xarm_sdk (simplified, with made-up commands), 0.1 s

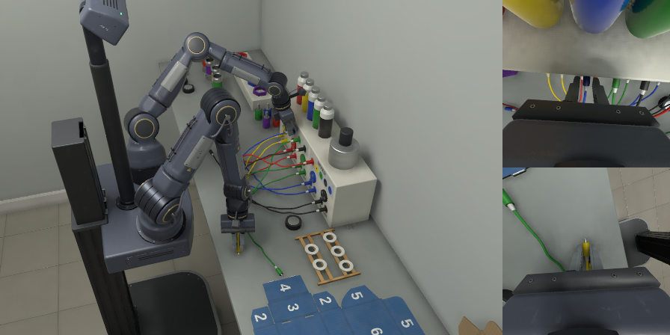R 296 -228 14, -6 -25 -97, -97 23 0, 12. L 615 169 159, 26 -1 -97, -1 -100 0, 23. Base. Camera 19 -1293 1301, 22 73 -65, 96 -29 0
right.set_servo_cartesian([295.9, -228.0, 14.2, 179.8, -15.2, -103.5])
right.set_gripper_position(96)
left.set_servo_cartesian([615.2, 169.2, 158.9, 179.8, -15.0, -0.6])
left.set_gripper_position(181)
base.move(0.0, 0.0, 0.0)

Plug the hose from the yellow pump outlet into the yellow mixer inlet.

right.set_servo_cartesian([296.6, -228.6, 13.8, 179.7, -15.2, -103.0])
right.set_gripper_position(0)
left.set_servo_cartesian([614.5, 170.2, 159.9, 179.9, -15.0, -0.7])
base.move(0.2, 0.0, 0.0)
